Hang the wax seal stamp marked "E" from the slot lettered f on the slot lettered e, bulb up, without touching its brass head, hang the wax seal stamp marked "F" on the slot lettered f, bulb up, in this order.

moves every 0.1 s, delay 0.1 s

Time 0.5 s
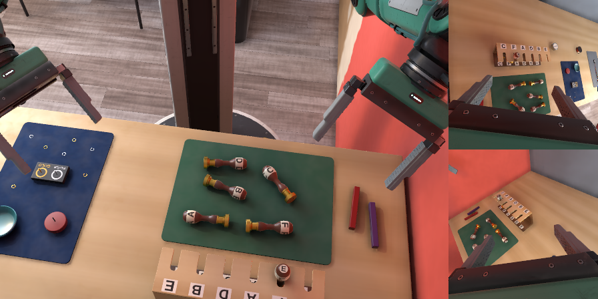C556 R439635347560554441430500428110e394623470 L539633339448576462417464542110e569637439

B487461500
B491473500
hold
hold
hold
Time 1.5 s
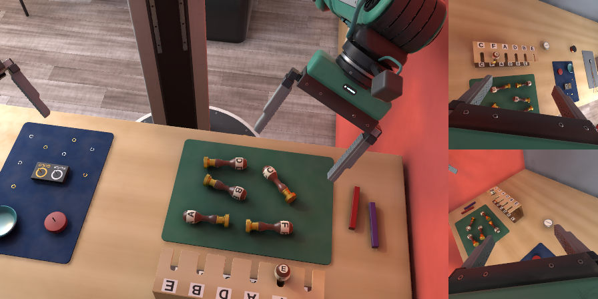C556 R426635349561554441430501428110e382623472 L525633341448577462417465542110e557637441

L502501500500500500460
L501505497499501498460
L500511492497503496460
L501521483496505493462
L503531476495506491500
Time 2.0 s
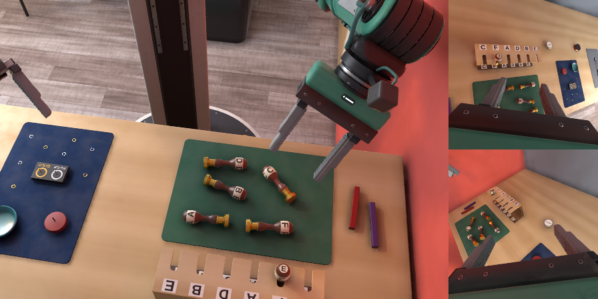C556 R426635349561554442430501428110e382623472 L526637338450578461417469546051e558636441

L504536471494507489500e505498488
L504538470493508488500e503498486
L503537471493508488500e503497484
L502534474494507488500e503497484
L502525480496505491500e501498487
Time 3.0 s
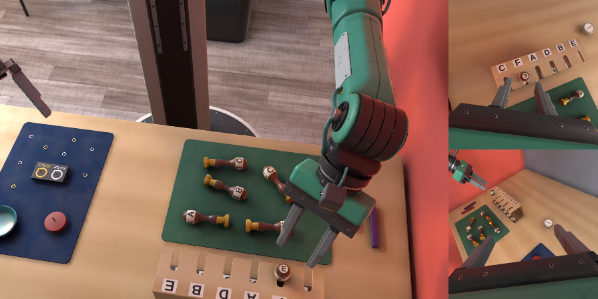C556 R426635349561554441430501428110e382623472 L528663317465584458423500564042e562634430

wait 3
L500498502
hold
L500499501
hold
hold
L498504499
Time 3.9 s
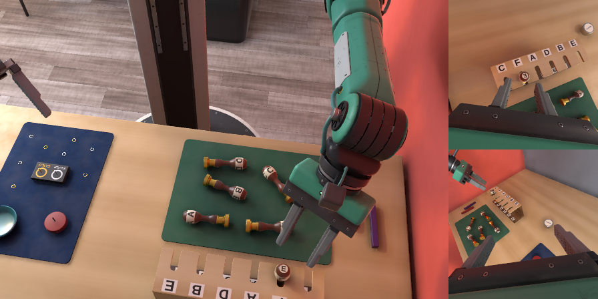C556 R426635349561554442430501428110e382623472 L527663317465584458423500564042e562634430

L496509498
L494515495
L493518493
L493516493
L495512495
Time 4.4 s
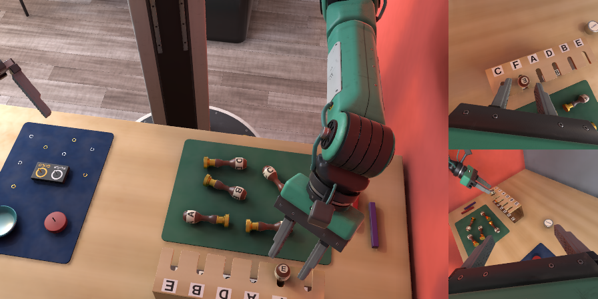C556 R426635349561554442430501428110e382623472 L524671314465584458423500564042e559635428

L496510496
L496508497
L498504498
hold
hold
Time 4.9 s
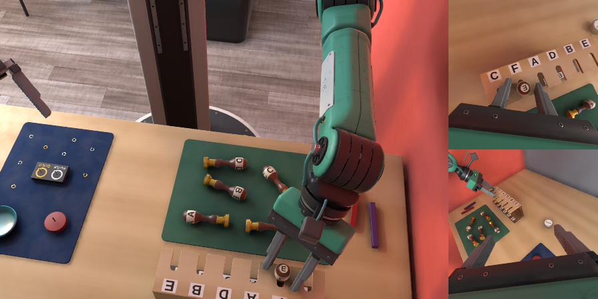C556 R426635349561554442430501428110e382623472 L523675312465584458423500564042e558634426

L500499502500500500470
hold
L500499501
hold
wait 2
L501497503
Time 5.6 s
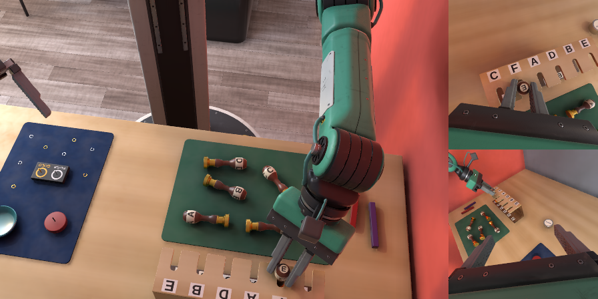C556 R426635349561554442430501428110e382623472 L522675313465584458423500564023e558634426

L501495506e498501505
L502495511
L502497517
L502499522
L498500524500501501500
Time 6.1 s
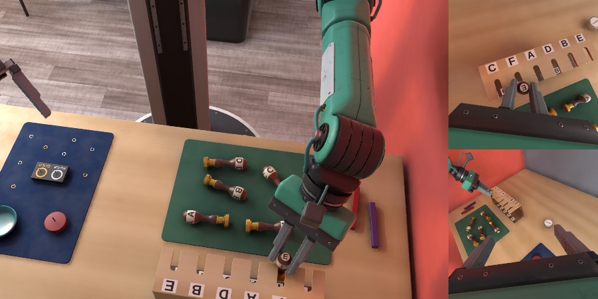C556 R426635349561554442430501428110e382623472 L523673318465584458423500564023e558635430

L482500519500504500500
L463499513500507500500e486504503
L452499510500508500500e479504497
L449500509501509500500e480503495
L450499509500509500500e481502493
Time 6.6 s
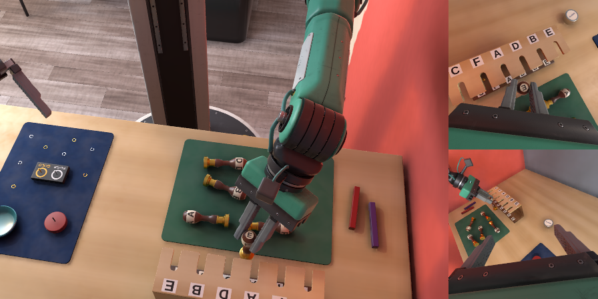C556 R426635349561554442430501428110e382624472 L507673326461584462430500571023e554637436

L451499509500509500500e481501493
L456499507500508500500e482500492
L463499504500507501500e484500490
L476499497500505501500e488500489
L489498492e493499489
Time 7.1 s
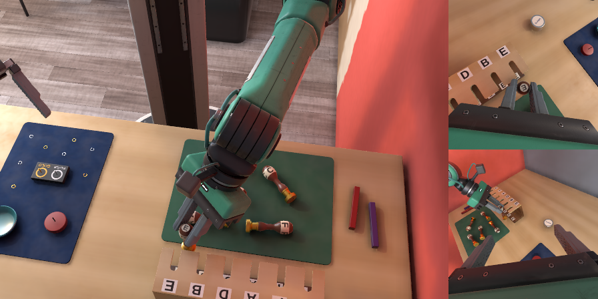C556 R426635349561554442430501428110e382623472 L484674329456584468441499581023e544637432

L497498495
hold
L501499501499500500500
hold
hold
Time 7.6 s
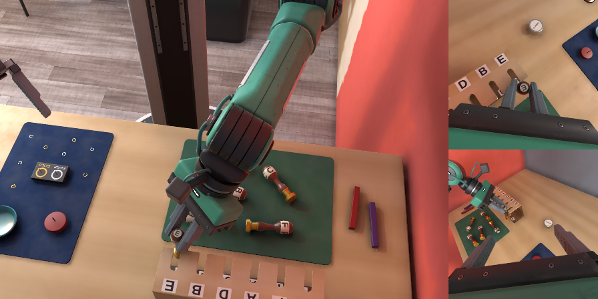C556 R426635349561554442430501428110e382623472 L482673327455584468442500582023e542637429

L501498497
L500498494
L499498492
L499499491
L499499489
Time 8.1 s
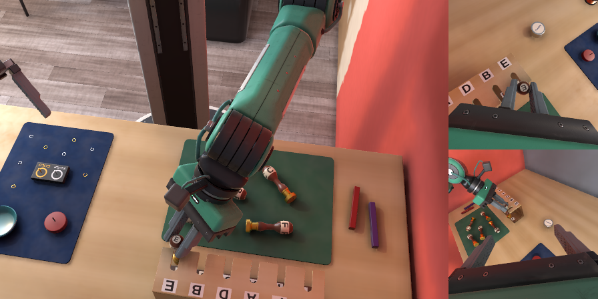C556 R426635349561554442430501428110e382623472 L482673324455584468442500582023e542636425

L498500487
L499502491
L500503497
hold
L501500501
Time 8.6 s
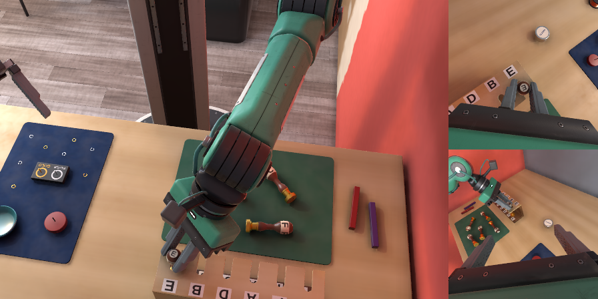C556 R426635349561554442430501428110e382623472 L481674319455584468442500582023e541635422

hold
hold
L501500501500500500519
hold
L501499501
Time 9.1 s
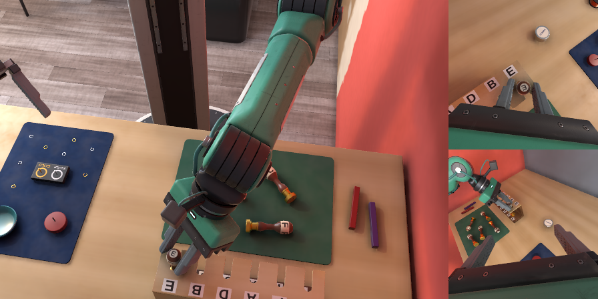C556 R426635349561554442430501428110e382623472 L481675319455584468442500582041e541635422

hold
hold
L502495502
L505491504
L508485507
L510482508e504501505
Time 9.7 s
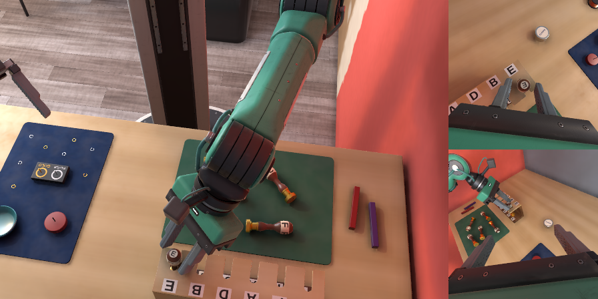C556 R426635349561554442430501428110e382623472 L482672320455584468442500582042e542636422

L509484507
L506489505
L503494503
hold
hold
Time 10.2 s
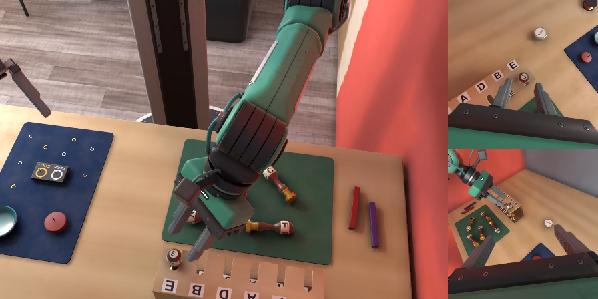C556 R426635349561554442430501428110e382623472 L485666322455584468442500581042e544636424

L502500502502498500500
L504501503504495501500
L508502505506491503500e503500502
L511503506509487504500e509500501
L513504506510485504500e505500502
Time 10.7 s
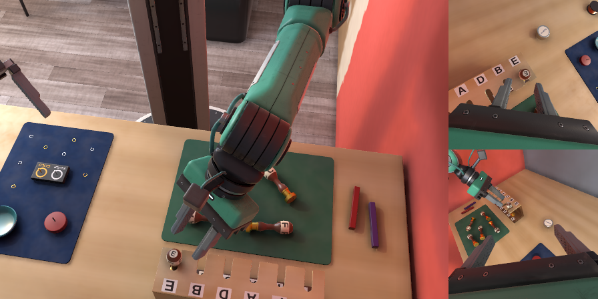C556 R426635349561554442430501428110e382623472 L488667324456585470434492575042e544636425

L512504506510485503500e505500502
L512504507510485503500e509499501
L513503506510484503500e507500501
L513504506510484504500e509499501
L512504506510484503500e508499501
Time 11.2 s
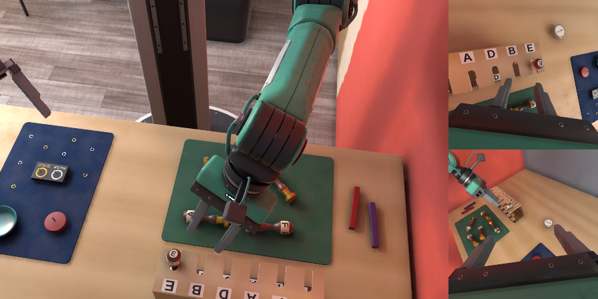C556 R426635349561554442430501428110e382623472 L495670327459588475415474546042e549636426

L512504506510485503500
L512504506510485503500e504500502
L512504507510484502500e509499501
L513504506509484502500e507499502
L513504506509484502500e510499501
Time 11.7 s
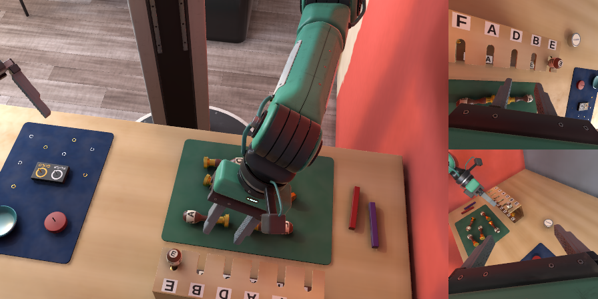C556 R426635349561554442430501428110e382623472 L501672329462590479408465517042e552636427

L513504506510484502500e509499500
L513504506510484502500e502500502
R500499501 L512504506509483502500e504499502
L512504506509483501500e509498501
L512504506509484501500e504500502
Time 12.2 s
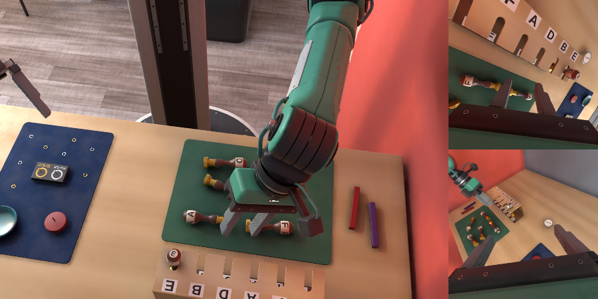C556 R426635349561554442430501428110e382623472 L508675332464592484410462481042e555635428

L512504506509484501500e502500502
L512504507509484501500e509498501
L513504506508483501500e508499501
L512504506508483501500e501501502
L512504506509483500500e506499501
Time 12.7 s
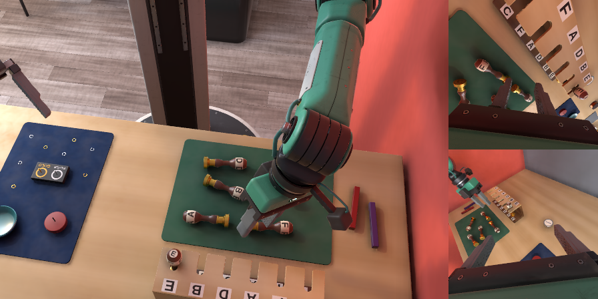C556 R426635349561554442430501428110e382624472 L515678335467594489423467445042e558635429

L512504506509483500500e509497500
L513504506508483500500e508498501
L513504506508483500500e510498500
L512504506508483500500e507498500
L512504506508483499500e502500501
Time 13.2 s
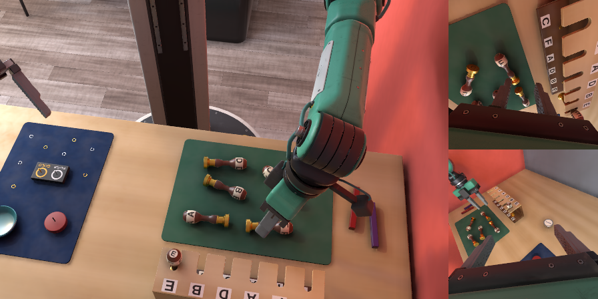C556 R426635349561554442430501428110e382623472 L522681338471595493446478419042e563634430

L512504506508483499500e507498500
L512504506508483499500e509498500
L513504506507483499500e507498500
L513504506507483499500e510497500
L512504506507484499500e508497500
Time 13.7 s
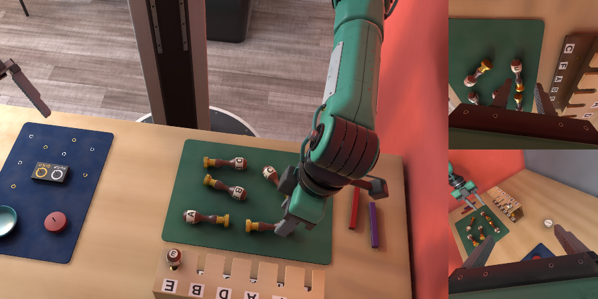C556 R426635349561554442430501428110e382623472 L528683341474597498475491404042e567633430

L511504505507485499500
L509503504505488499500e501500500
L505501503503492499500e504498499
L503500502e504498499
L501499501500499500500
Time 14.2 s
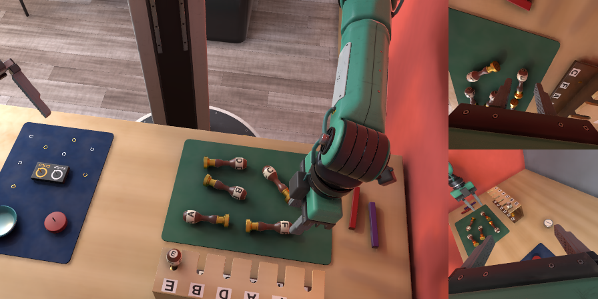C556 R426635349561554442430501428110e382623472 L532685342476597501494500400042e569632431

hold
L499499501500500500500
hold
hold
L500501501500500502500
L499504501500500505500
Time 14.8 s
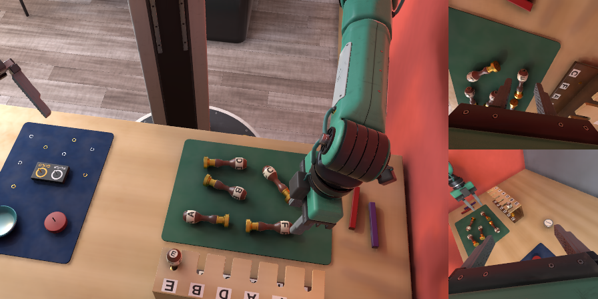C556 R426635349561554442430501428110e382623472 L532685342476597501494500400042e569632431

L497508501500500510500
L495510502501500514500
L495511502501500516500
L495512501500500515500
L495513501500500510500
